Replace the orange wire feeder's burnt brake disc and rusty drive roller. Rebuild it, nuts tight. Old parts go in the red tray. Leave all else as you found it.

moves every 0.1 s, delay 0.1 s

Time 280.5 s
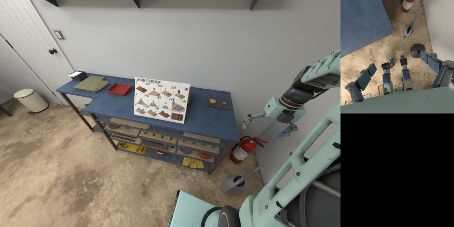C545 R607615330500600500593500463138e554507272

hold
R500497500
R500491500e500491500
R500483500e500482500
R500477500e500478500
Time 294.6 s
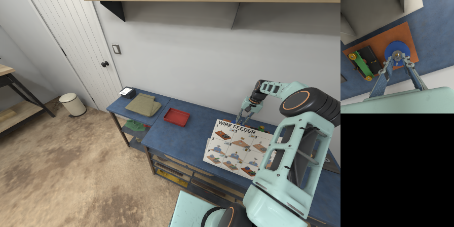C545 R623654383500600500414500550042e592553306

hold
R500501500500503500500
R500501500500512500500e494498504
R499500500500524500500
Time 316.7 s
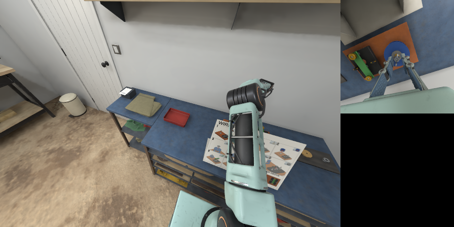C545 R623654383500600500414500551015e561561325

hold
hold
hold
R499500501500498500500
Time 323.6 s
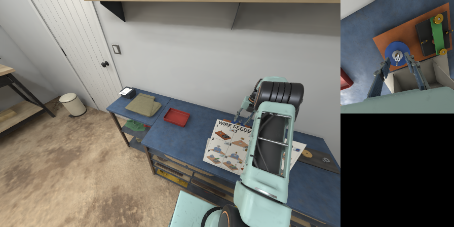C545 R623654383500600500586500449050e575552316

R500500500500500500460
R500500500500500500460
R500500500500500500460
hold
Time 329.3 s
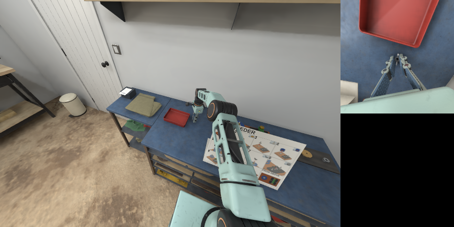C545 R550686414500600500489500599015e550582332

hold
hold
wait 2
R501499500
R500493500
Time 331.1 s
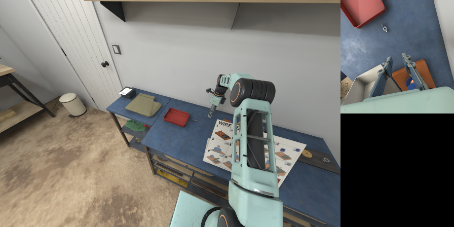C545 R582654400500600500571500571034e562550320

R544481481500537500500
R544481481499536500500
R544481481499535500500
R544482481499536500500
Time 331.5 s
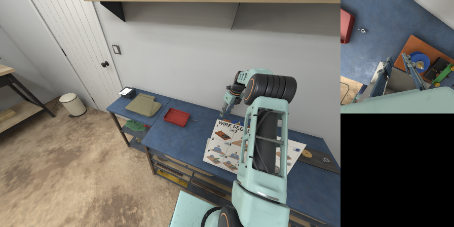C545 R601645392500600500598500522034e568546316

R544482481500537500500
R540493483500533500500
R533506486500527500500
R520516491499517500500
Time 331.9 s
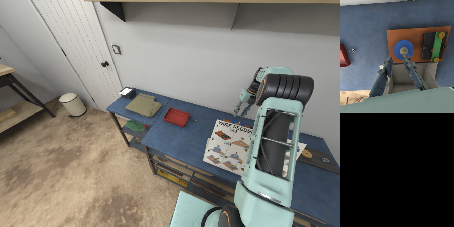C545 R619640385500600500595500470034e574546314

R507519497500506500500
R501515500
R500509500
hold
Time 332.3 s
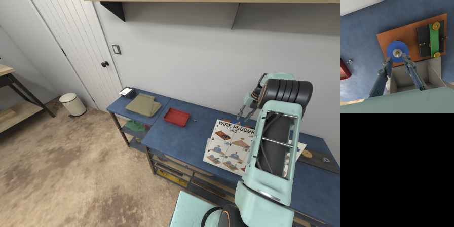C545 R623647383500600500592501460034e576549314

hold
hold
hold
R500507500
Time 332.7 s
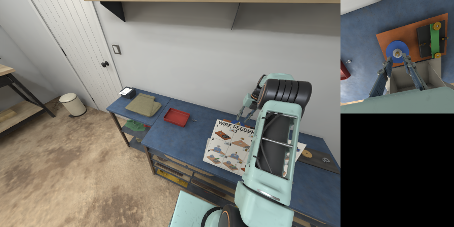C545 R623648383500600500592500461034e576549314

R500515500
R500522500
R500523500
R500519500
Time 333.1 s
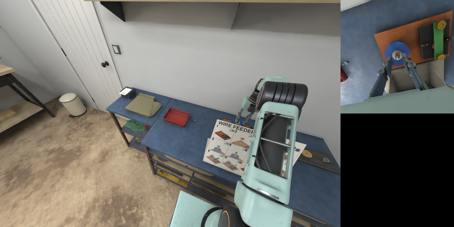C545 R623656383500600500592500461034e576553316

R500511500
R500504500
hold
hold
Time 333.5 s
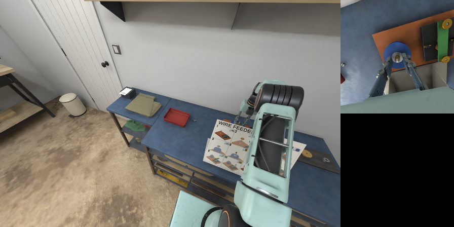C545 R623659383500600500592500461034e577554316

R500500500
R500500500500500500466
hold
hold
hold
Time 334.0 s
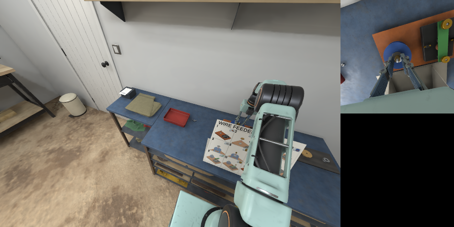C545 R623659383500600500592500461019e577554316

hold
hold
hold
hold
R500493500
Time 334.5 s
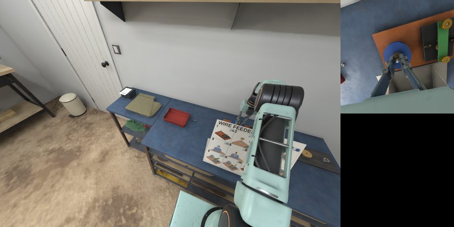C545 R623659383500600500592500461017e577554316

R500485500
R500476500
R500469500499499500500
R498466501499497500500
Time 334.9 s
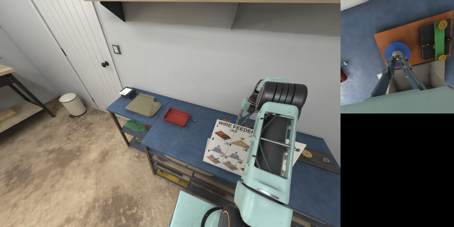C545 R623651383500600500592500461017e576550315

R495469504500492500500
R486491511500476500500
R478514519500460500500
R472531524499451500500
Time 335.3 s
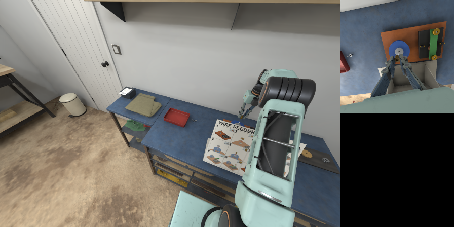C545 R620642385500600500598500478017e575547314

R472536525500450499500
R471538525501449500500
R472538524501450500500
R475539521501454500500
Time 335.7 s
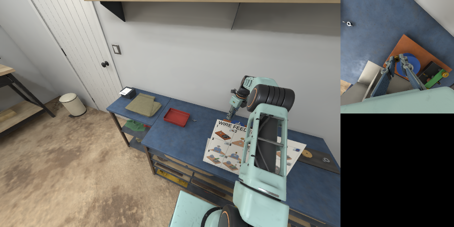C545 R607657396500600499586500552017e574558320

R479539519501462500500
R486539513501474500500
R493538506501487500500
R497531502501495500500
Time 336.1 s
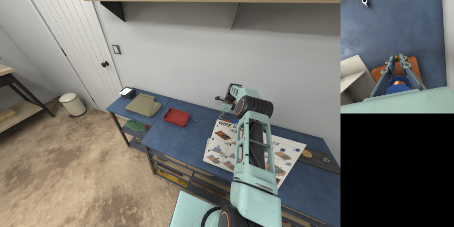C545 R598674403500600499544501590017e573574325

R499523501
R500514501
R500509500
hold
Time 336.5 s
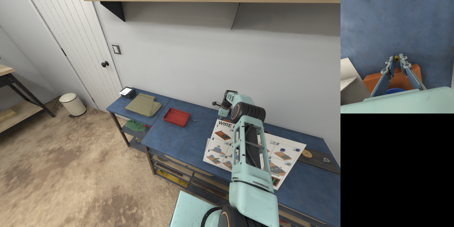C545 R597685404500600500540500592017e573582327

hold
R500502499500500500539
hold
hold
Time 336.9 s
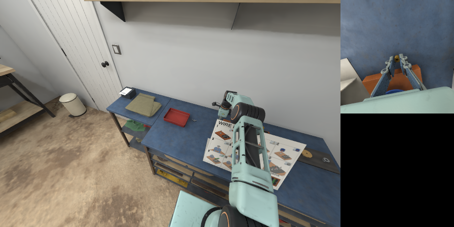C545 R597685404500600500540500592017e573581327

hold
hold
hold
R500498501
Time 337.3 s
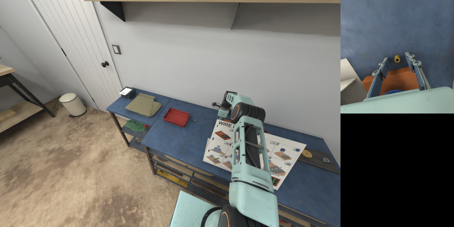C545 R597686404500600500540500592056e573581327

R500493501
R500485500
R500472500
R501461499500502500500
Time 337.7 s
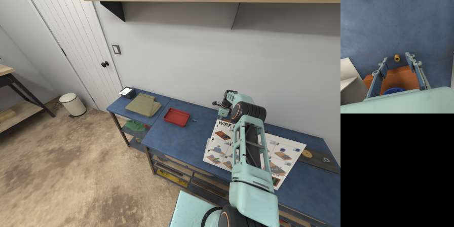C545 R597683404500600500540500592056e573579326

R505456495499510500500e496470493
R511455490499520500500e497468492
R518458484500532500500
R526462479500544500500
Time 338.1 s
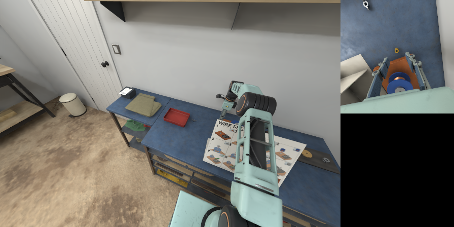C545 R600664402500600500553500585056e572566323

R528466477499548501500
R528466477499550501500
R527466476500549501500
R527469477500548500500
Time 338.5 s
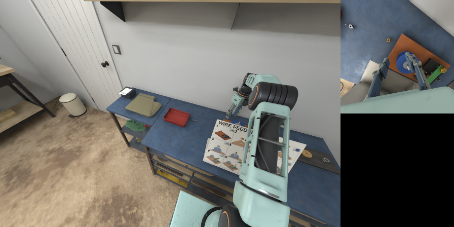C545 R613647391500600500598500521056e574550316

R524484479499543500500
R519502484499535500500
R512514491499521500500
R505518496
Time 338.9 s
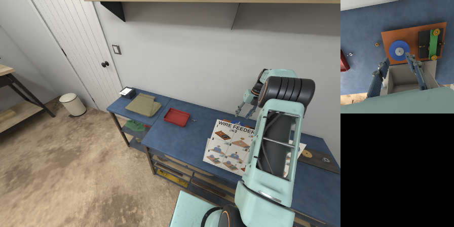C545 R622641384500600500594500467056e575547313

R500515500500500500500
R499510501
hold
hold
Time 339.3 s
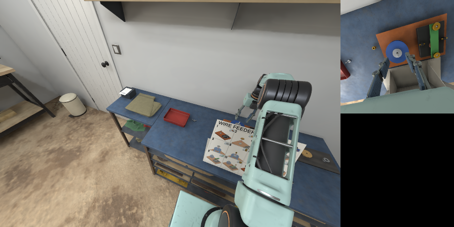C545 R623647383500600500592500461056e576549314

R500500500
hold
R500501500
R500505499
R500510499
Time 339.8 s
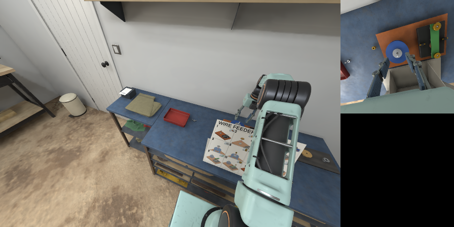C545 R623648383500600500592500461056e576550315

R500518500
R500524500
R500523500
R500519500
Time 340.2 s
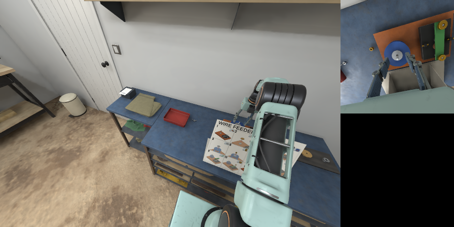C545 R623656382500600499592500461056e576552316

R500512500
R500507500
R500503500
hold
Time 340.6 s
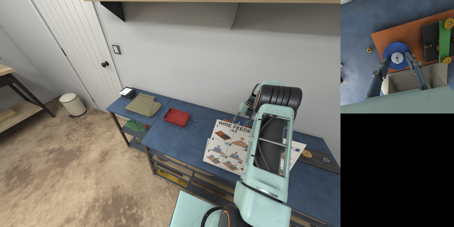C545 R623661383500600500592500461056e577555317

hold
hold
R501500500500500500460
R501500500500500500460
R500500500500500500460
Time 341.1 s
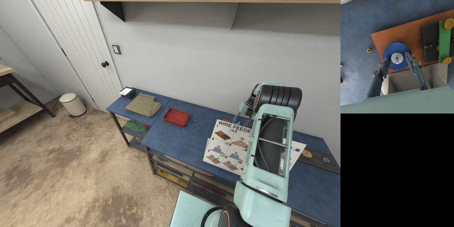C545 R623661383500600500592500461045e577555317

R499500500500500500460
R500500500500500500490
R500500500500500500490
R500500500500500500490
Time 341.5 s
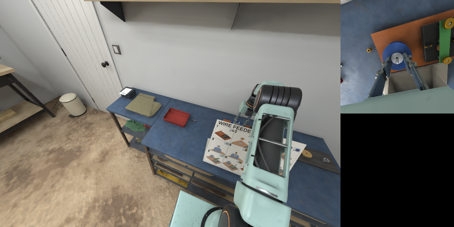C545 R623661383500600500592500461039e577555317

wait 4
R500493500
R500485500
R500475500
R499470500
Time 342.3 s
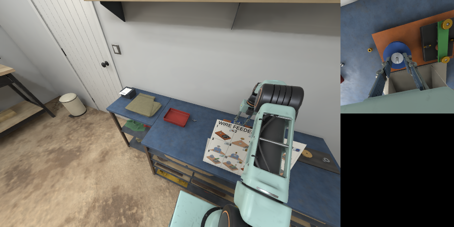C545 R623658383500600500592500461039e577554316

R495467500
R487469499
R471480498
R457492498e471477496
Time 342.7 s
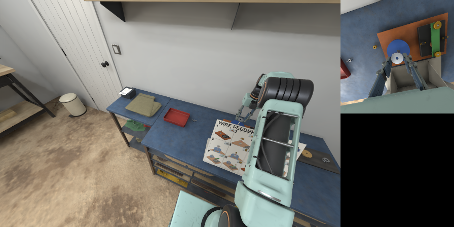C545 R620645382500600500592500461039e574546313

R449501497
R448505497
R448506497
R448506497
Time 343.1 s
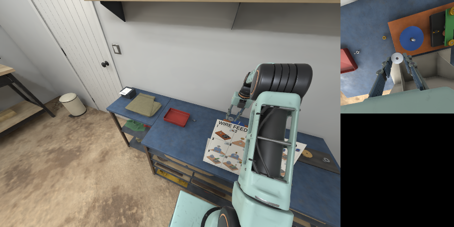C545 R597644381501600500592499461039e558535311

R448506497
R448506497
R447506497
R449505497500501501500
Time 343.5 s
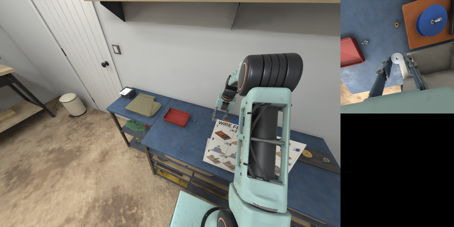C545 R576647380501600500592499461039e549531310

R448506496
R447506497
R447506497
R450508497
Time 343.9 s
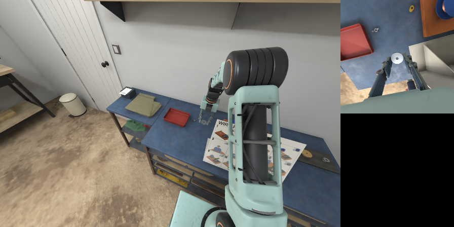C545 R551650378500600500592500460039e536528308

R458517497
R470526498
R484532500
R495534500
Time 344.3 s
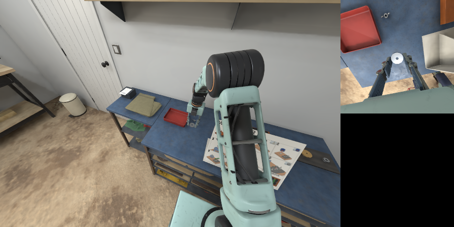C545 R535658377500600500592500460039e530533311

R499535500
R500535500
R500535500
R500532500
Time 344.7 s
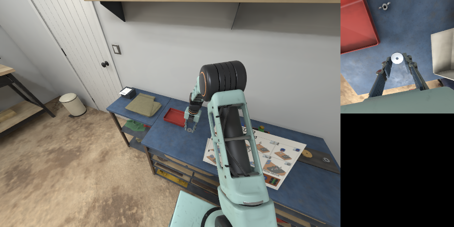C545 R534674377500600499592500460039e530541318

R500527500
R500520500
R500514500
R500508500
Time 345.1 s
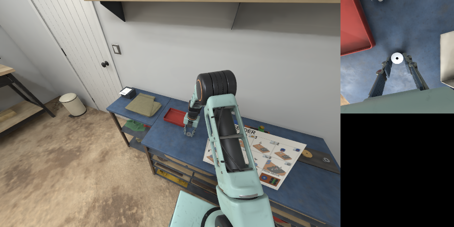C545 R534684377500600500592500460039e530547321

R500503500
hold
hold
R500502500500500500540
R500502500500500500540
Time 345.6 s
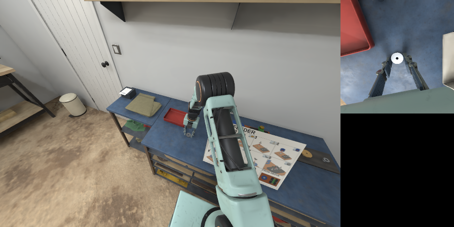C545 R534686377500600500592500460039e530548322

R500502500500500500540
R500500500500500500540
R500500500500500500540
R500500500500500500540
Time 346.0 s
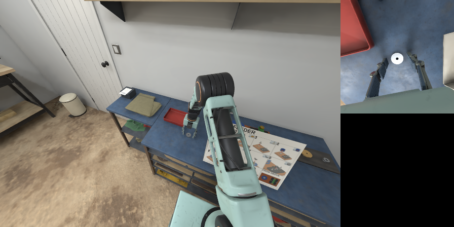C545 R534687377500600500592500460073e530548322

R500500500500500500529
hold
hold
hold
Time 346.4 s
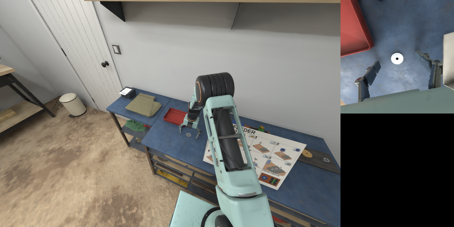C545 R534687377500600500592500460116e530548322

R500496500
R500490500
R501479500
R504467502e499480488
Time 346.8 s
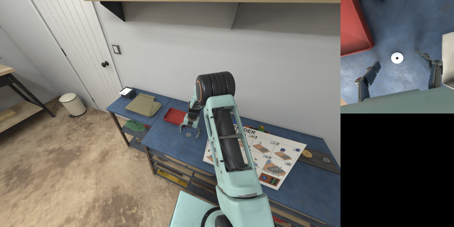C545 R534685377500600500592500460116e530547321

R513463508e503483489
R525469516
R536475523
R540480525
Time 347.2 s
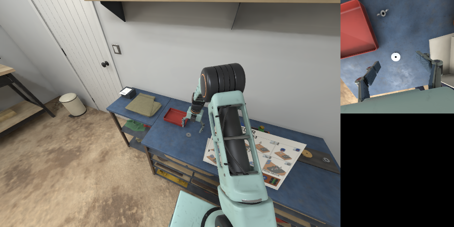C545 R540670381500600500592500460116e532540317

R543482524
R544483519
R546482514
R548480508
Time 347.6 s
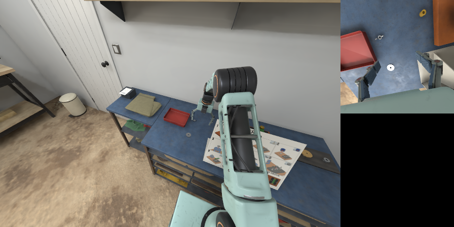C545 R561660391500600499592500460116e545544320

R547481502
R548481498
R547481494
R547481490
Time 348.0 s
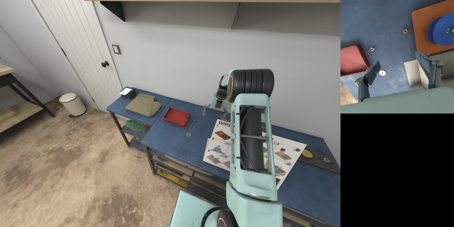C545 R582652392500600500592500460116e556543318

R547481489
R547482489
R548482489
R548481488
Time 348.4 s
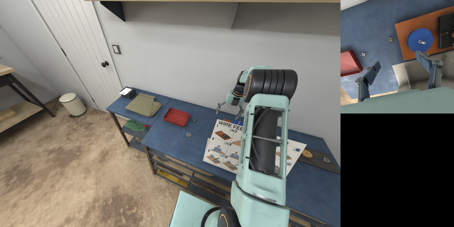C545 R600645388500600500592500460116e563542315

R545488489
R540500490500499499500
R529512494
R513518497
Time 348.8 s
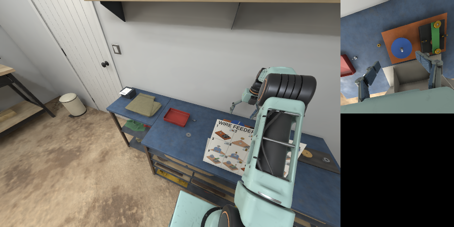C545 R619640383500600500592500461116e573545313

R503517499
R500512500
R500506501
hold
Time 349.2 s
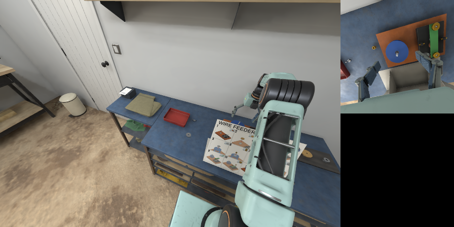C545 R623647382500600500592500461116e576549314

R499501500
hold
R500500500
R500503500
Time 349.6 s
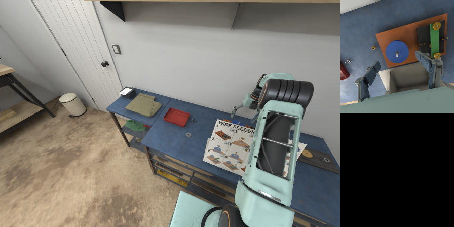C545 R623647383500600500592500461116e576549314

R500510500
R500519500500501500500
R500528500
R500531500
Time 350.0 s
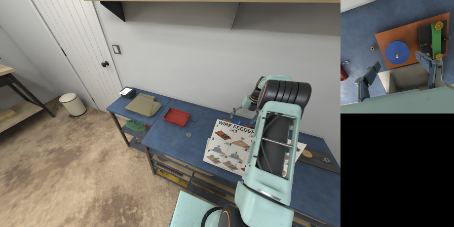C545 R623653383500600500592500460116e577552316

R500530500
R500523500
R500515500
R500507500
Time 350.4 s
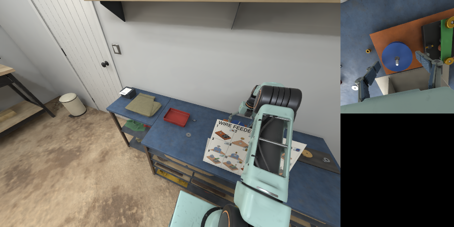C545 R623664382500600500592500460116e578556317

hold
hold
hold
R500500500500500500460
